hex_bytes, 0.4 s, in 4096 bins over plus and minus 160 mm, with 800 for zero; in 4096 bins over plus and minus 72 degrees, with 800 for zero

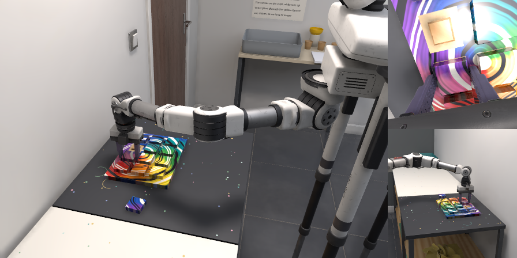R -227 717 966, 1 100 0, 98 -1 -20, 55. Base. Camera 749, 1 52 85, 100 -3 0

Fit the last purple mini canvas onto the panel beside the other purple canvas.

7EA80C7037FD8017EC805800800800
